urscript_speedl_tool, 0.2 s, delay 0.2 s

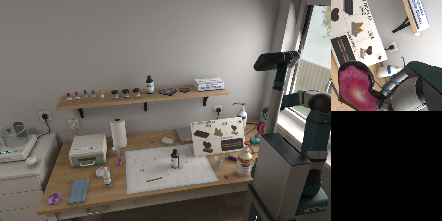R 678 786 1390, 33 93 16, -44 0 90, 2, tips 16 38 124, 21 55 125, 3 54 125. Base. Camera 1121, -1 45 89, 100 2 0

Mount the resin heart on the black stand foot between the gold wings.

speedl(in_tool([0.003, 0.001, 0.002, 0.00, 0.00, 0.00]), a=5)
rq_move(255)
set_thumb([0.000, 0.000, 0.000])
set_index([0.000, 0.000, 0.000])
set_middle([0.000, 0.000, 0.000])
set_base([0.085, -0.001, -0.09])
